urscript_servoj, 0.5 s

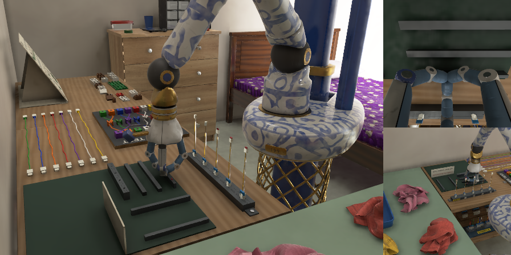R joints 8 38 -18 112 21 33 111, 458 -167 15, 1 0 -100, -88 -47 -1, 0, tips 0 -8 133, 7 4 133, -7 4 133. Torso joints 479. Camera 1073 298 430, -79 -50 -36, -54 84 1
servoj([0.1434, 0.6669, -0.3160, 1.9517, 0.3684, 0.5733, 1.9427])
rq_move(255)
set_thumb([0.000, -0.008, 0.133])
set_index([0.007, 0.004, 0.133])
set_middle([-0.007, 0.004, 0.133])
set_torso([0.479])

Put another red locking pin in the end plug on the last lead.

servoj([0.1532, 0.6439, -0.3038, 1.9514, 0.3353, 0.5895, 1.9704])
set_thumb([0.000, -0.004, 0.131])
set_index([0.002, 0.001, 0.131])
set_middle([-0.003, 0.001, 0.130])
set_torso([0.481])
